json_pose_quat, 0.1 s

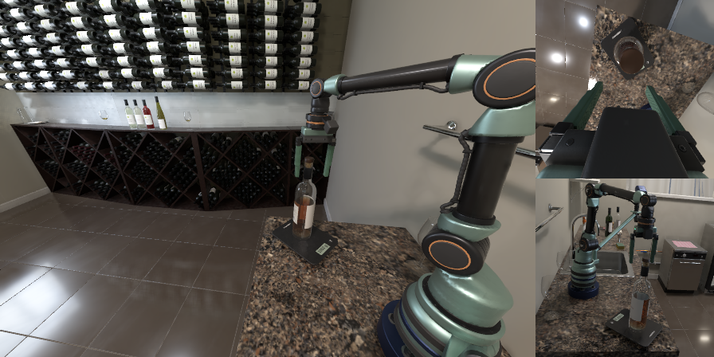R 375 -12 317, 1 0 -100, -57 -82 -1, 80. Camera 53 404 539, 72 -55 -43, -61 -80 0
{"arm": {"position": [0.375, -0.012, 0.317], "rotation": [0.002, -0.954, 0.298, -0.006], "gripper": 0.080}}

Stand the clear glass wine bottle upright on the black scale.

{"arm": {"position": [0.349, 0.009, 0.337], "rotation": [0.001, -0.963, 0.271, -0.003]}}
